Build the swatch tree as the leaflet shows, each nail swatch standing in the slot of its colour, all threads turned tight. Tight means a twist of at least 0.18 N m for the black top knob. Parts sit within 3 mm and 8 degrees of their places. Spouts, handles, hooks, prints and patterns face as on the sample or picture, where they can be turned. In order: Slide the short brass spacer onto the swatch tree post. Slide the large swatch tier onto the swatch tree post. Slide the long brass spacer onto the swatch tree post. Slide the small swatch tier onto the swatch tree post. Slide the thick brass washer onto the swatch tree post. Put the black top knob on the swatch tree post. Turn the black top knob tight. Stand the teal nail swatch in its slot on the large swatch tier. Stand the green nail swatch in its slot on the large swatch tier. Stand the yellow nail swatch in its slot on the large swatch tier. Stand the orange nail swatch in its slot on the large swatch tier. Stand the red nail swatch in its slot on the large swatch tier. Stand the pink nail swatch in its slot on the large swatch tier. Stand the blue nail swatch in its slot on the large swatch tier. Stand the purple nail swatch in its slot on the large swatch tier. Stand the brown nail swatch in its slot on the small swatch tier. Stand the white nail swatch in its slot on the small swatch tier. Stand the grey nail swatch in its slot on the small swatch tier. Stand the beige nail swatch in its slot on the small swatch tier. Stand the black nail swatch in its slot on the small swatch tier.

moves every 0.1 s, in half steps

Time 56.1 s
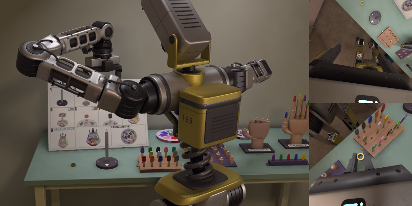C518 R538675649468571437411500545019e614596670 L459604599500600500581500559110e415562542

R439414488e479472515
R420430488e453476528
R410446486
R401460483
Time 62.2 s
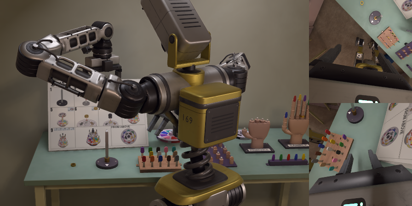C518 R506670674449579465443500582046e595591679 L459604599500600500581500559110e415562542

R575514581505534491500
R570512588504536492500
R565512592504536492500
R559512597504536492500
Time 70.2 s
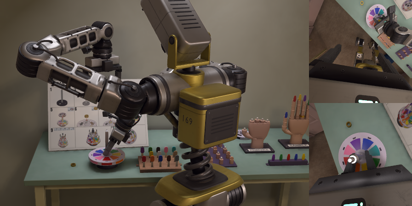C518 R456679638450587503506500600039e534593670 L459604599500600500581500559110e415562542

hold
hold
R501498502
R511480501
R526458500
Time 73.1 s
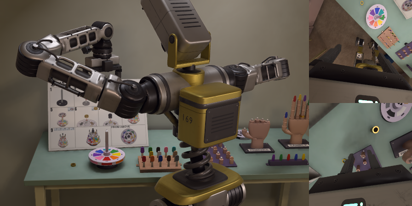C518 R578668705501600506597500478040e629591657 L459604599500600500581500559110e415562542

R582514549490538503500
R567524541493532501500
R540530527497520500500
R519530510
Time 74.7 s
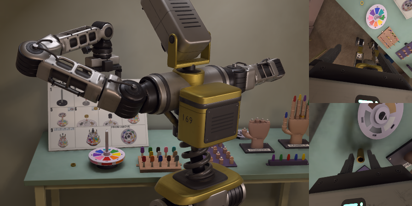C518 R593686714500600500589500455040e624593662 L459604599500600500581500559110e415562542

R500500500
hold
R500500500500500500473
hold
hold
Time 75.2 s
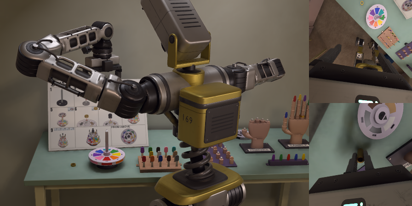C518 R593686714500600500589500455019e625593662 L459604599500600500581500559110e415562542

hold
R500486500
R497464500500500500493
R484440493500496500504
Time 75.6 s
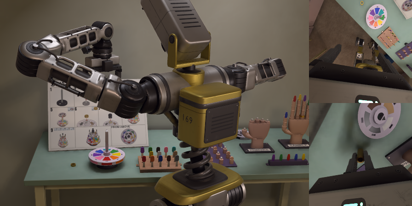C518 R593682714500600500589500455019e626592661 L459604599500600500581500559110e415562542

R466420481500490500500
R445422468500484500500
R425444456500480500500
R412464450499476498500
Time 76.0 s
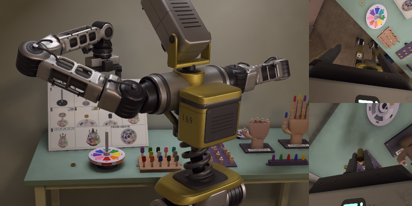C518 R581668708500600501594500465020e629591658 L459604599500600500581500559110e415562542

R406472448497474500500
R404476447498474501500
R404478447500474500500
R406478445500474500500
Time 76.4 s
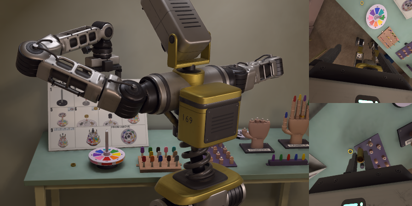C518 R561662696501600500599500484020e623590663 L459604599500600500581500559110e415562543

R404478447498472501500e448484538
R406478445498472501500e436480542
R404476447500474500500e431480542
R406476445500474500500e424484540
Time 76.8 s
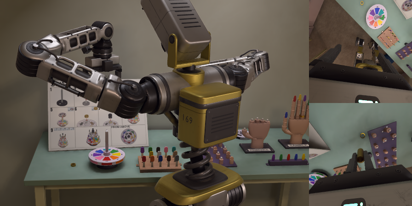C518 R541657685501600500600499504020e610586672 L459604599500600500581500559110e415562543

R406478445498474501500e420482535
R404478447498474501500
R406476448500474500500
R406476445500474500500
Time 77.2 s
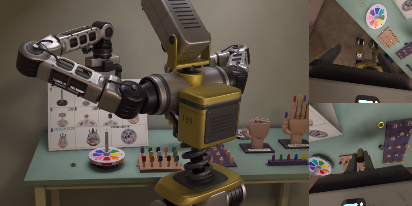C518 R520652673501600500597499523020e590582679 L459604599500600500581500559110e415562543

R406478445500474503500
R406478448500474503500
R406476448500474500500e395480496
R404476447500474500500
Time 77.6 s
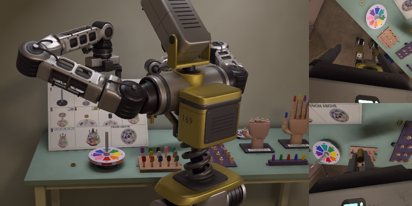C518 R500648662500600500591500542020e568580680 L459604599500600500581500559110e415562543

R406476445500474500500
R406478445498474501500
R407478447498474501500
R407478447501474502500
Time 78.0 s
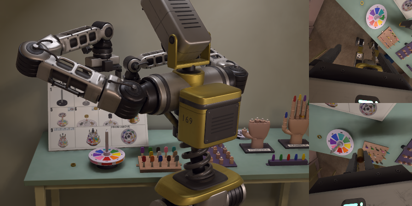C518 R480643650501600499581500559020e546578675 L459604599500600500581500559110e415562543

R404476447501474502500
R412482450501476502500
R426496457498480501500
R447512471498486501500
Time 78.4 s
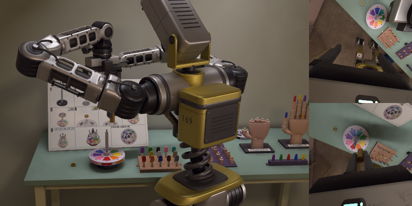C518 R461640639501600500569500572020e528578664 L458604599500600500581500559110e415562543

R473524486501492502500
R492524496
R498512501
hold
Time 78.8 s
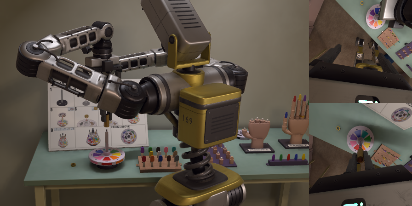C518 R457644638500600500567500575020e525581662 L459604599500600500581500559110e415562543

hold
hold
R500508500
R500518500
R500522500
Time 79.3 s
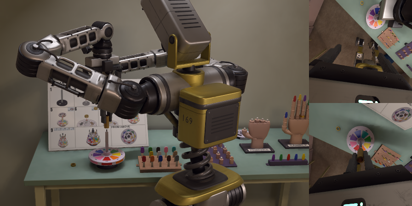C518 R457646638500600500567500574020e525582662 L459604599500600500581500559110e415562542

R500522500
R500522500
R500522500
R500532500
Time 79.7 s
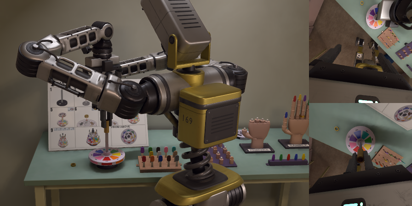C518 R457650638500600500567500574020e524584662 L459604599500600500581500559110e415562542

R500546500
R500556500498500501500
R500558500
R500556500
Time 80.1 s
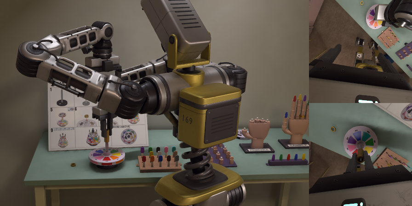C518 R457662638500600500567501574020e524591662 L459604599500600500581500559110e415562542

R500552500
R500540500
R500524500
R500510500
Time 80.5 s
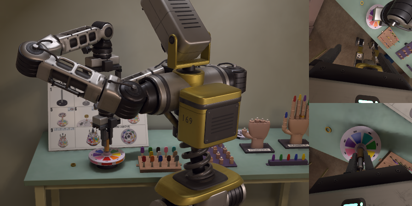C518 R457670638499600500567501574020e523595661 L459604599500600500581500559110e415562542

hold
hold
hold
R502500499500500500513
hold
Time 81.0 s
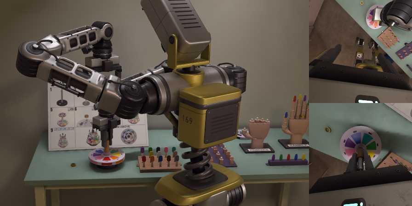C518 R457671638499600500567501575025e523596661 L459604599500600500581500559110e415562542

hold
hold
R500488500
R500464500
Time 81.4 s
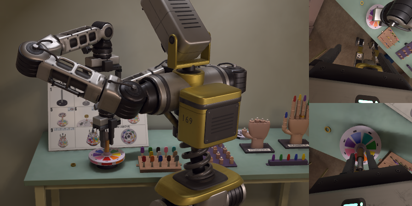C518 R457670638499600500567501574033e523595661 L459604599500600500581500559110e415562542

R501436502
R505414503
R512400508500498497500
R521394513
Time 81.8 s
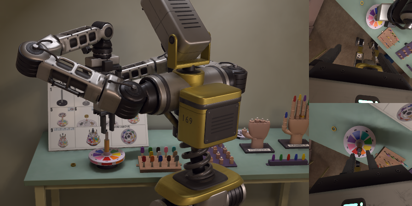C518 R459653639500600500566500575033e526586663 L459604599500600500581500559110e415562542

R534400519500496500513
R550408526500494500500
R566424536500492500500e568452535
R580444543500492500500
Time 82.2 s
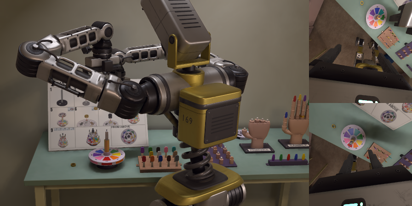C518 R469633644499600500563500578046e537575669 L459604599500600500581500559110e415562542

R590468550499490498500
R596488553499490498500
R594506555499490498500
R596518553500488500500
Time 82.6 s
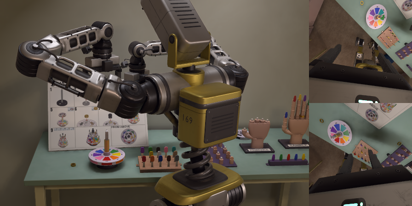C518 R489629655499600500557501582046e558573678 L459604599500600500581500559110e415562542

R594526552502488499500
R593532550500490497500
R593534550499490498500
R592534551500490500500e601522494
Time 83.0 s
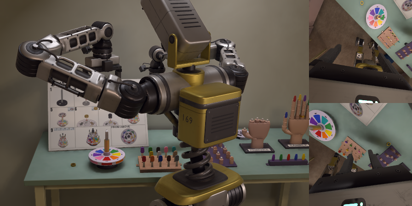C518 R509636666500600500550501586046e580579680 L458604599500600500581500559110e415562542

R592534551502490499500e598520487
R592532551502490499500e594520479
R594534552499490498500
R593534550499490498500
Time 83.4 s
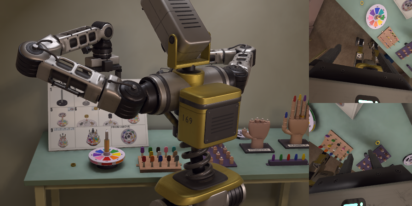C518 R529643677500600500544501590046e601583676 L459604599500600500581500559110e415562542

R592534551500490500500
R592534551502490499500
R593534553502490499500
R593534550500490500500
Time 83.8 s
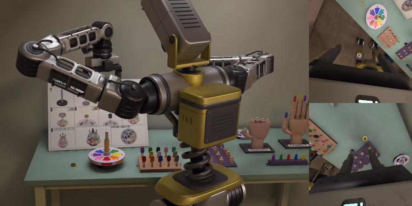C518 R549650688500600500537500593046e618588667 L459604599500600500581500559110e415562542

R593532550500490500500
R592534551502488499500
R592534551502488499500
R593534550500490500500
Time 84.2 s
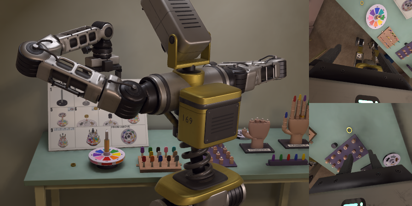C518 R569658699500600500529500596046e628591659 L459604599500600500581500559110e415562542

R593532550500490500500
R592532551500490500500
R592534551502490499500
R592534551502490499500
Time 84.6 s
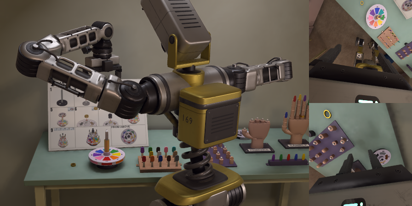C518 R589665710500600500522500597046e631592655 L459604599500600500581500559110e415562542

R592534551500488500500
R592534551500488500500
R585536547502490499500
R574542540502492499500
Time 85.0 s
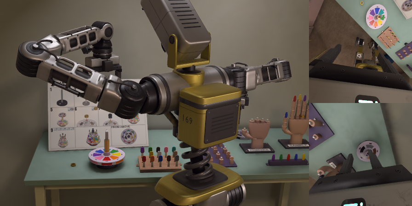C518 R609672721500600500515500599046e630592657 L459604599500600500581500559110e415562542

R553544529502494499500
R527540517e481504521
R508526506500498500500e486500514
R501510502
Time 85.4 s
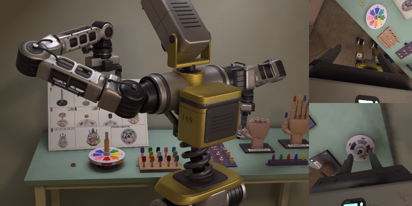C518 R616681725500600500512500599046e625594661 L459604599500600500581500559110e415562542

hold
hold
hold
R500516500
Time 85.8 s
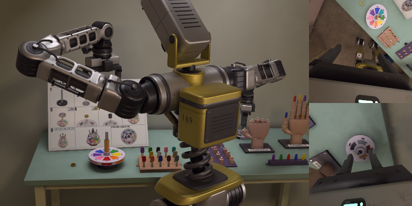C518 R616681725500600500512500599046e625594661 L459604599500600500581500559110e415562542

R500532500
R500536500
R499530498
R499516498
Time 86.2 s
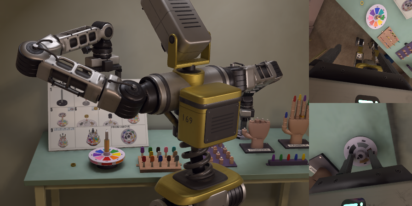C518 R616688725500600500512500599046e623596663 L459604599500600500581500559110e415562542

hold
hold
R500500500500500500475
hold
hold
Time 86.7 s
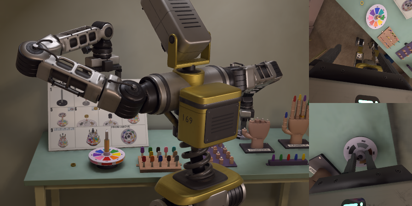C518 R616688725500600500512500599026e623596663 L459604599500600500581500559110e415562542

hold
R500488500
R497464500500500500493
R484438493500502500504
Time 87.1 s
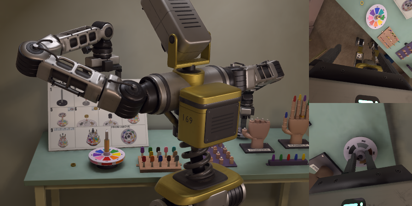C518 R615683725500600500512500599026e624595662 L459604599500600500581500559110e415562542

R466420481
R443424469500502500500
R423446457500504500500
R410466450500506500500
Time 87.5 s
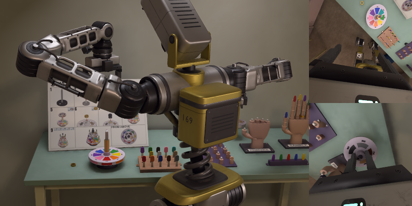C518 R602670717500600500514500599027e631592656 L459604599500600500581500559110e415562543

R404476447
R403478445498504501500
R401480446498506501500
R403482448
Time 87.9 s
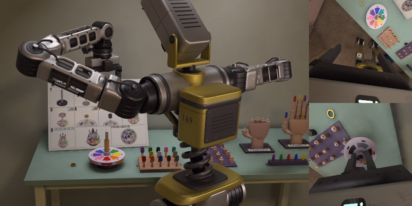C518 R581665706500600500518500598027e631591656 L459604599500600500581500559110e415562543

R404482447500504500500
R404480447500506500500
R404480447500506500500e464490535 Le501500502
R404480447498506501500e455486540
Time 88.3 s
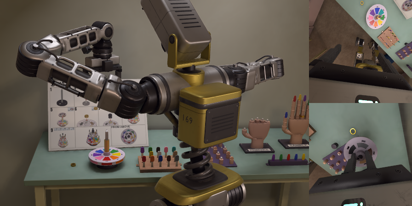C518 R560661694501600500521499598027e625591662 L459604599500600500581500559110e415562543

R403478448
R404480447498504501500
R404480447500506500500
R404480447500506500500
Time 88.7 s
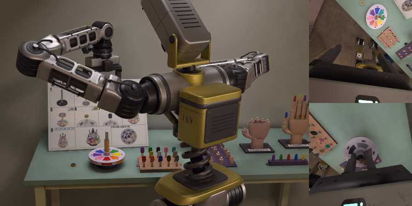C518 R540657683501600500525500597027e612589671 L459604599500600500581500559110e415562543

R403480448500506500500e412484541
R403480448e406482536
R403480448498504501500e408484529
R404480447498506501500e401486522
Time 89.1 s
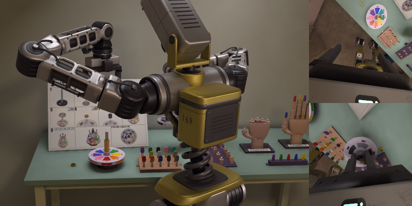C518 R519652672500600500528500596027e592586679 L459604599500600500581500559110e415562543

R404478447500506500500
R404478447501504502500
R404480447500504503500
R406482448498506501500
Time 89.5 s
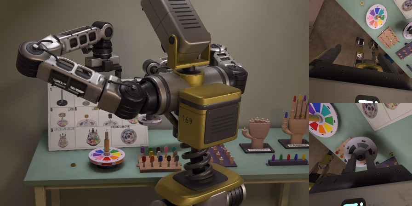C518 R498648660500600500532500595027e569583681 L459604599500600500581500559110e415562543

R404480450500506500500
R403478448500504500500
R404478447501504502500
R404480447501504502500
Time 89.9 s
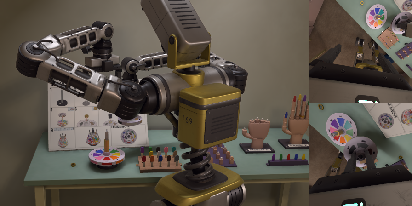C518 R477644649500600500535500594027e547582676 L459604599500600500581500559110e415562543

R404480447501504502500
R411486452498504501500
R424498459498504501500
R447512471
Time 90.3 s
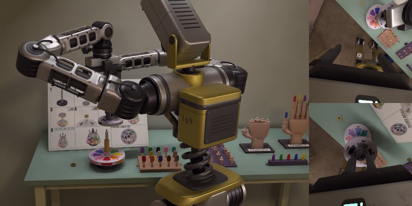C518 R460642639501600499538500592027e528582665 L458604599500600500581500559110e415562543

R472526484501502502500
R489524496
R498512501
hold
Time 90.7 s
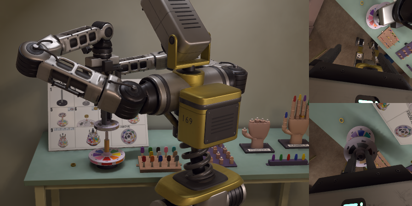C518 R457646638500600500539500592027e525584662 L459604599500600500581500559110e415562543

hold
hold
R500508500
R500518500
R500522500
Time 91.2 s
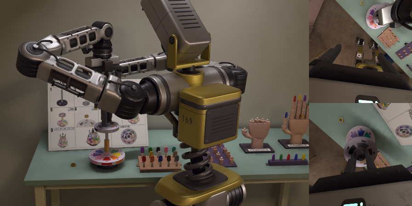C518 R457649638500600500539500592027e525585662 L459604599500600500581500559110e415562542

R500520500
R500520500
R500524500e500508500
R500532500e499508498
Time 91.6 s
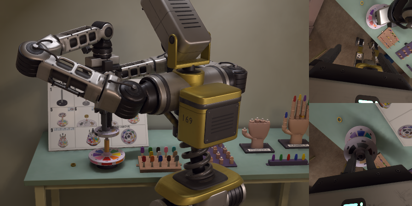C518 R457654638500600500539500592027e525588662 L459603599500600500581500559110e415562542

R500538500
R500534500
R500522500
R500512500
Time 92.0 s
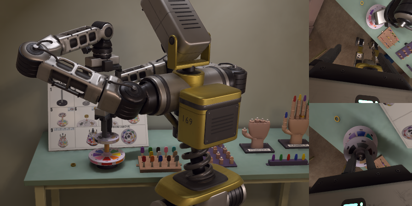C518 R457660638500600500539500592027e524591662 L459604599500600500581500559110e415562542

hold
hold
R500500500500500500513
hold
